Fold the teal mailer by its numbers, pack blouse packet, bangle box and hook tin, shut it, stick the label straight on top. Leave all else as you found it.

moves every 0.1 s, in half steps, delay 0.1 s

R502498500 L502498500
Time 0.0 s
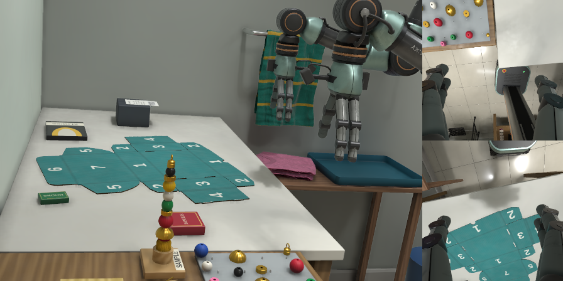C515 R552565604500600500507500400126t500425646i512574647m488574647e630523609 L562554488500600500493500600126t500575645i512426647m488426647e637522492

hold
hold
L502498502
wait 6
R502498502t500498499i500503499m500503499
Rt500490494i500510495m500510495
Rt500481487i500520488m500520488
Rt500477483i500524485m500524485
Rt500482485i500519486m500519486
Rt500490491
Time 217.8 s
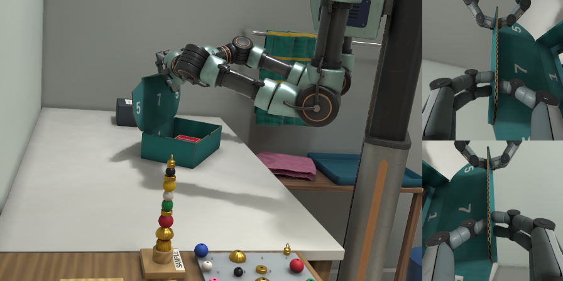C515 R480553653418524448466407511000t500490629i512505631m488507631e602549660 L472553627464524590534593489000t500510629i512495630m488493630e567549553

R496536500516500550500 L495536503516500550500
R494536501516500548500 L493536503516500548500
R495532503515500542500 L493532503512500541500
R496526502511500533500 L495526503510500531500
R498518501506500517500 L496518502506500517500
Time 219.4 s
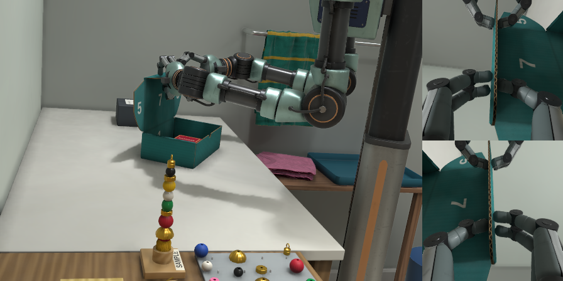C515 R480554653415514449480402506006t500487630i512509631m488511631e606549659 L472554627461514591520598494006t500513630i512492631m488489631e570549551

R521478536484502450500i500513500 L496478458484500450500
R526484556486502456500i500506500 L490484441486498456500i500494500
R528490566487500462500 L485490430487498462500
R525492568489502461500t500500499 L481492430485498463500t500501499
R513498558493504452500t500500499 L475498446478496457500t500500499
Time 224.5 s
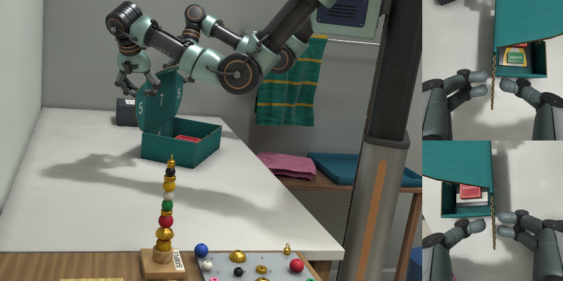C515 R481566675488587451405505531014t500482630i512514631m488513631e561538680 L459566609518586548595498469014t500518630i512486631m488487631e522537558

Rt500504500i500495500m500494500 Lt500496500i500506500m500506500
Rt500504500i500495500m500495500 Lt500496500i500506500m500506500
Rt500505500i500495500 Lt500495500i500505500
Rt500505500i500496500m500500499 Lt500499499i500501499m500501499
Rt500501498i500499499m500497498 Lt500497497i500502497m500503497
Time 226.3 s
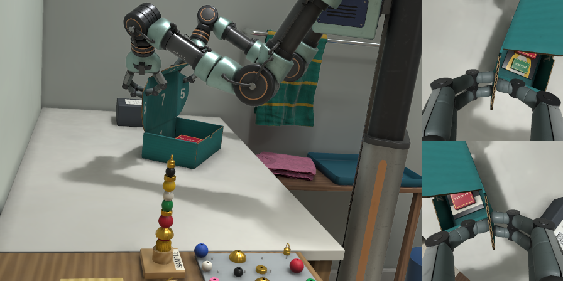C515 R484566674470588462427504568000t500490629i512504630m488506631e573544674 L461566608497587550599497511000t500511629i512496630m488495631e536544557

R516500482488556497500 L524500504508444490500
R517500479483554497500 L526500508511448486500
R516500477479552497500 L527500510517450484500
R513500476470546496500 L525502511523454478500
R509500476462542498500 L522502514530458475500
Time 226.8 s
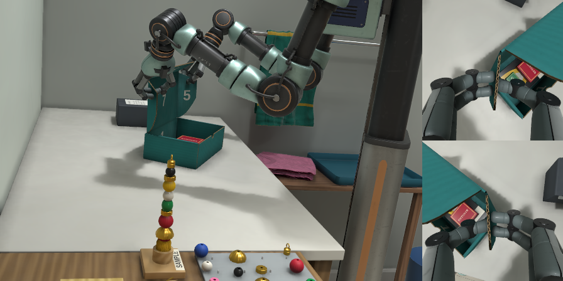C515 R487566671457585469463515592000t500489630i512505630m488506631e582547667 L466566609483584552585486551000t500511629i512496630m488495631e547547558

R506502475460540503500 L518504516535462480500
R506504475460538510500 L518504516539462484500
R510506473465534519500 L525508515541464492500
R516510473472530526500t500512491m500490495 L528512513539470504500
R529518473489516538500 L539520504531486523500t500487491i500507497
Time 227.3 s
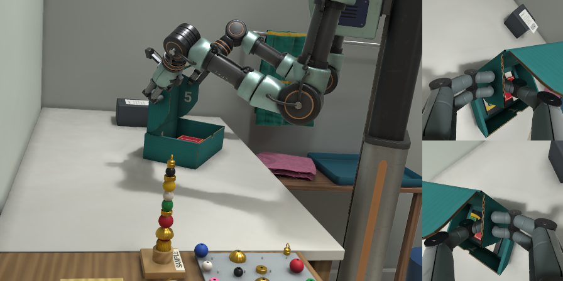C515 R489566665437568462496546589003t500486632i512507630m488506630e601549665 L471567612471566569556454569003t500514632i512494630m488494630e564549549

R541528474505502548500m500490497 L548528495524498542500
R543534478515496551500 L547536492519504551500
R539538480517496552500 L542542491516504550500
R532540483517496545500 L534542493514504544500t500486489i500507499m500507498
R523536487513496538500 L525540497511502539500
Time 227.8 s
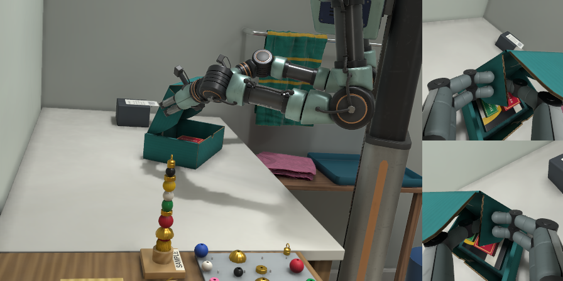C515 R498571661415541467483537591004t500486632i512507629m488506630e624545658 L481572610451539578569463562004t500515632i512494629m488494629e585546541

R519534489511496534500t500514489i500493499m500491498 L522538499510502535500
R517536490513496534500 L520540500509504533500
R515536491515494533500 L517542499507506534500
R514536491517494532500 L515540500505506535500t500486489i500506500
R510534493519494531500 L513538499503504536500
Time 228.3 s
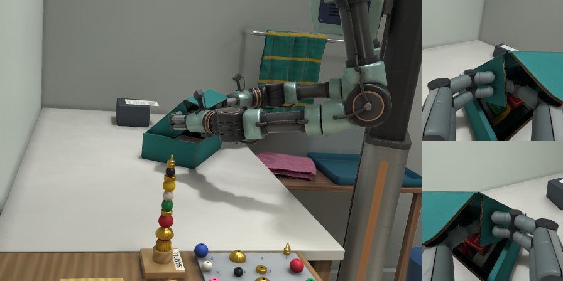C515 R505581659406514469471516594004t500486632i512507629m488507630e630542656 L487581608443512581580484558004t500515632i512494629m488494629e590544539

R508532494518496529500t500515488i500494500 L511538499503504534500
R505526496514498525500 L507530501502502528500
R500514496509498514500 L503518503
Lt500486488i500505501m500507498
hold
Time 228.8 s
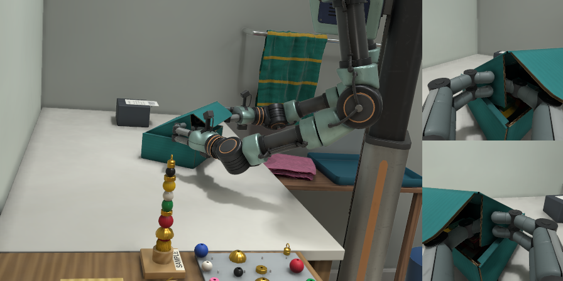C515 R507586659405500469469501595003t500486632i512507629m488507631e627544657 L489586607442497582582499558004t500514632i512494629m488494630e587545540

L500504504
Rt500509493i500497500m500495499 Lt500491494i500503501m500504499
Rt500501499i500499500m500499500 Lt500499499i500501500m500501500
Rt500499500i500501500m500501500 Lt500501500i500499500m500499500
Rt500497499i500503500m500503500 Lt500503499i500497500m500497500
Rt500496499i500504500m500504500 Lt500504499i500496500m500496500
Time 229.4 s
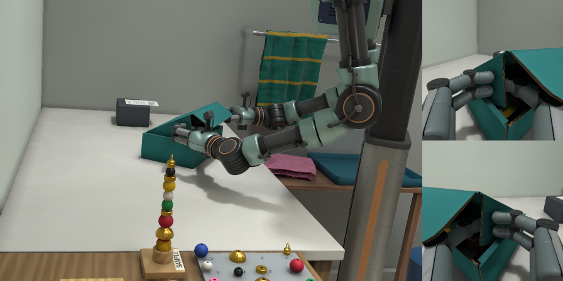C515 R507586659405500468468500595006t500484633i512508629m488508630e627544657 L489586607443497582582499557006t500516632i512493629m488493629e587545540

Rt500495499i500506501m500508500 Lt500504499i500494501m500493501
Rt500499498i500506501m500507500 Lt500500499i500494501m500493501
Rt500502498i500504501m500506500 Lt500498499m500494501
Ri500502501m500502500 Lt500497499i500497501m500496500
Rt500502499m500499500 Lt500498499m500499500
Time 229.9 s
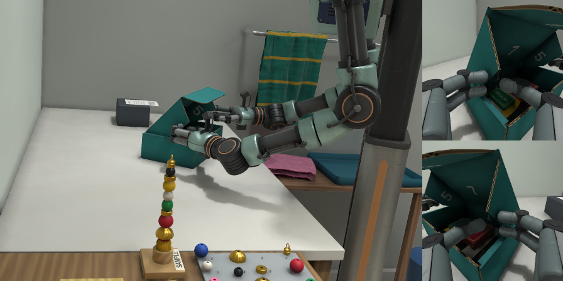C515 R507586658405500468468500595017t500482630i512515630m488517631e626544657 L489587607443498582582500557016t500518631i512486630m488484631e586545540

Lm500501500
Lm500502500
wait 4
L500500500
hold
hold
hold
R513496505t500495500i500505500m500505500 L508496490t500508500i500492500m500492500
R527492510 L516494477t500516501i500484500m500484500
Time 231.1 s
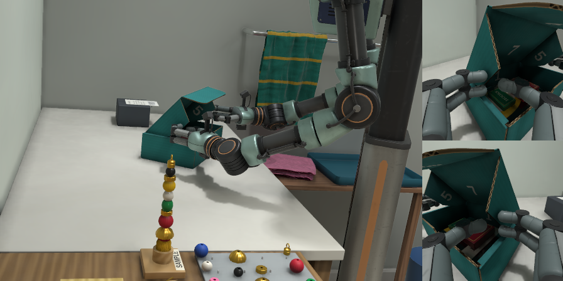C515 R507586658405500468468500595015t500483630i512515631m488515631e626544657 L489587607443498582582500557014t500516630i512485630m488485631e586545540

R540490515501498497500 L525490464496502502500t500519505i500481506m500481506
R542490520503494492500t500499500 L526484457492510502500m500486505
R521494530506480480500 L515476460479528498500i500493504
R491498537510466465500 L499466470466546494500
R468500546515458456500 L485460478457556493500t500500499i500499500
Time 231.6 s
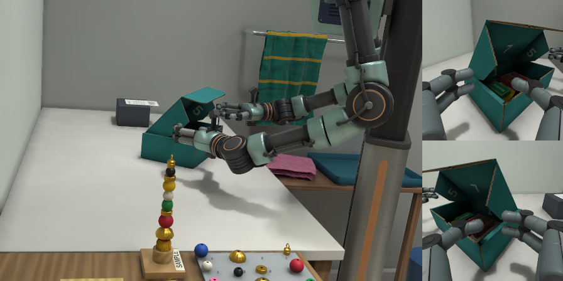C515 R515585663408507462462500592024t500479630i512520631m488520631e634541665 L494584599451504587587504549054t500536634i512465636m488465636e589542528

R460504547517458450500 L481462482453560493500t500500499
R456506549517456446500 L480460485450562492500t500501500
R455508545514458445500 L481460487450562492500t500501501
R448508540509466439500 L483456492453558493500
R433510522496488429500 L486454509464544493500
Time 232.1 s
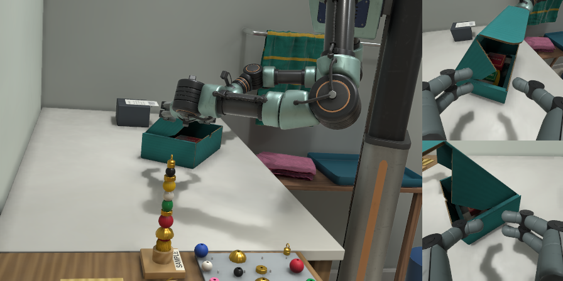C515 R505587674442549435431513571024t500479630i512520631m488520631e614543689 L491575594503545589599507493056t500537635i512464636m488464636e563541514

R417508501486512423500 L492452526476530496500
R412506481480532423500 L498452538488516499500
R414506471480544428500 L500454544
R418506470479548430500 L501458546
R417506468481546434500 L502460547
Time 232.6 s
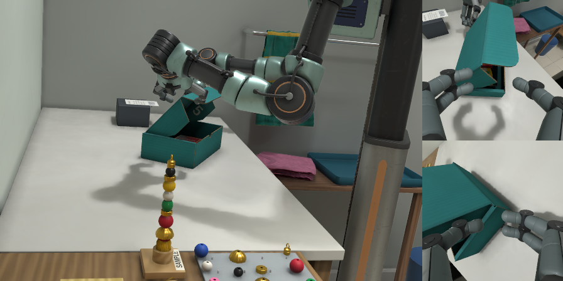C515 R482591673475567430473564572024t500479630i512520631m488520631e568540685 L489562602524561575595500469056t500537635i512464636m488464636e547545532

R424508449481538445500 L505468553
R435508426486528460500 L505478555
R455508408491516480500 L509492553
R468504398496506495500 L513500551
R477506394496502502500 L516504550
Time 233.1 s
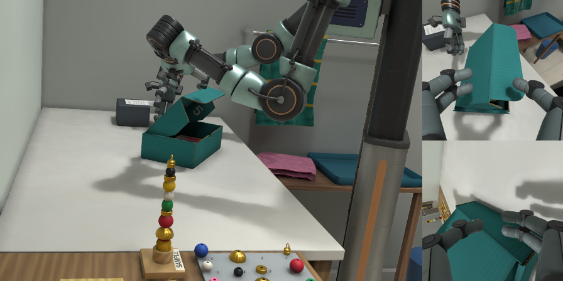C515 R466593658482565427516576563024t500479630i512520631m488520631e550531678 L489557614524561576595500469056t500537635i512464636m488464636e547547546

R478504400496500502500 L513502547
R480504414 L510502541
R483502440498500501500 L508502532
R493500470 L505500515
R500498491
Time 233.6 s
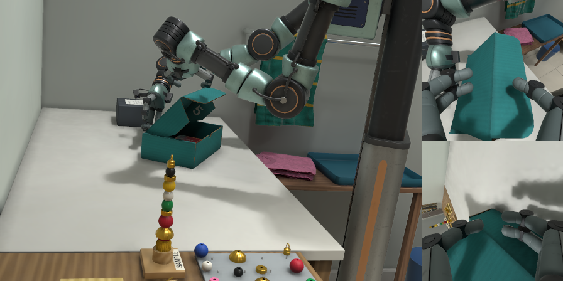C515 R460595635481563425516577561024t500479630i512520631m488520631e544528667 L492558626524561576595500469056t500537635i512464636m488464636e551547561

R504496498
hold
hold
R507498497 L506506499503502505500
R510498493 L512512497505502515500
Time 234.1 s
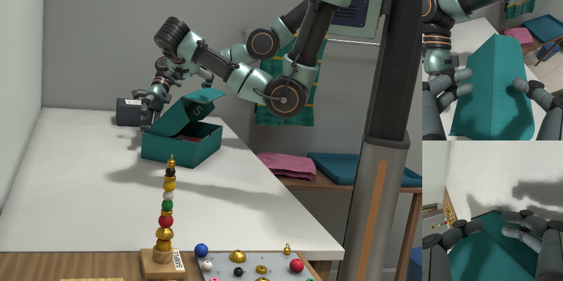C515 R460594634481563425516578561024t500479630i512520631m488520631e544528666 L492558626524561576595501469056t500537635i512464636m488464636e551547561

R515500489500502500500 L519518493506500523500
R516498486 L524522491509500529500
R517500485 L525526493511502533500
R513498490 L522530494511502533500
L517532494512500530500
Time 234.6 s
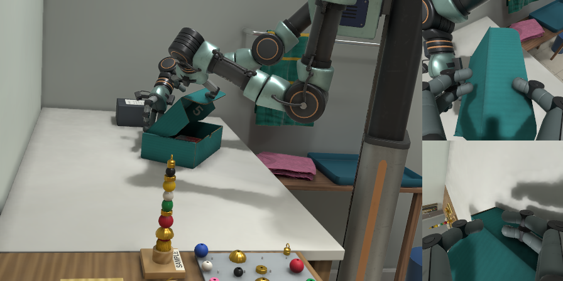C515 R462595631480563425516577561024t500479630i512520631m488520631e548532663 L496563625512559579592523469056t500537635i512464636m488464636e563549558

L515534495512498530500
L512536497509500529500
R504498498 L504538500508500523500
Rm500499500 L496538502
L489536505501500502500
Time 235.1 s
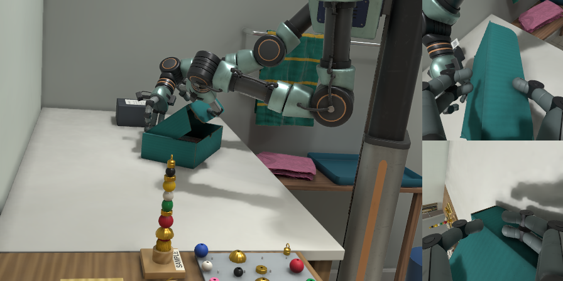C515 R463595630480563425516578561024t500479630i512520631m488520631e549532663 L499572624498553585583548472056t500537635i512464636m488464636e576548554

R502498499500502500500 L479530507496500491500
L477522508492500484500
L485512505494500487500t500499500
hold
hold
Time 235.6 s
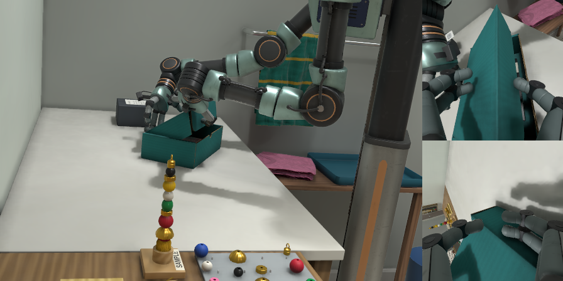C515 R463595630480563425517577561024t500479630i512520631m488520631e550533663 L494580625503556583586541470057t500538635i512464636m488464636e570549555

Lt500498500
L501498502
L501500502501500502500
L504508500503500505500
L508518498504500509500t500498500
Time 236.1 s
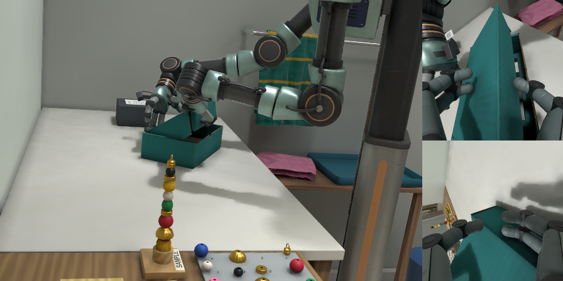C515 R463595630480563425517577561024t500479630i512520631m488520631e550533663 L495580626502555583586541470057t500538635i512464636m488464636e570549555

L512526497504498514500
L514532496503498512500t500498500
L514530498497500493500
Rm500499499 L513522500488500470500
L512512503482500456500t500497499m500505500
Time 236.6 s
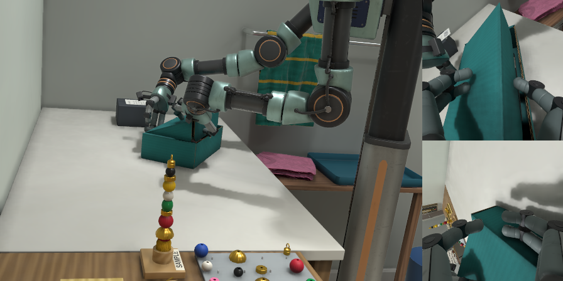C515 R463595630480563425516577561024t500479630i512520631m488521631e550533663 L498587625502556583587540471059t500539635i512464636m488460635e573548554

L514506502476500449500t500496499m500506501
L514508502478500453500m500507501
R503498501 L515516500484500461500t500496499m500508501
Rm500499500 L513518499491500476500m500508500
L508516498t500501500m500506500
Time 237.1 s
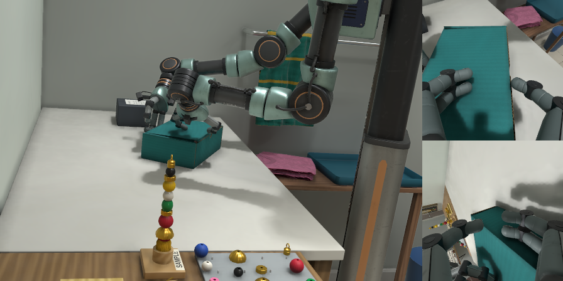C515 R463595630480563425517578561024t500479630i512520631m488520630e550533662 L500590625522564574595505468054t500535634i512464636m488463637e564549558

L505512497t500502500m500505499
L505508497
L505508497498500496500m500503500
Lt500501501
R503496501t500496500i500504500m500504501 L504504494499500498500t500499498i500504494m500505495
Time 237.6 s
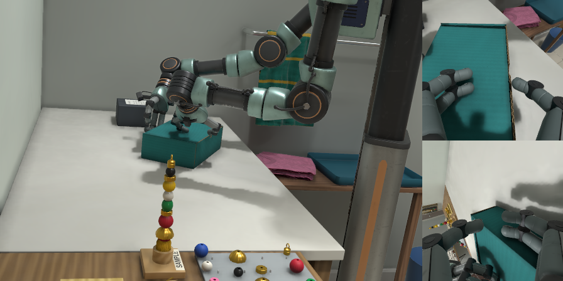C515 R463595630480563425517578561024t500479630i512520631m488519630e550533663 L500591625523563574595504468054t500536634i512464636m488466635e563549558

R504482514t500492500i500508500m500510501 L499494478502498504500t500488495i500512494m500511495
R504466529m500511500 L489480461505496511500i500512496
R505446544 L478460444508494523500i500510499
R506434552m500502500 L473450433512492530500i500505500m500505500
R506440546m500499500 L479456439511492528500t500496500i500504500m500504500
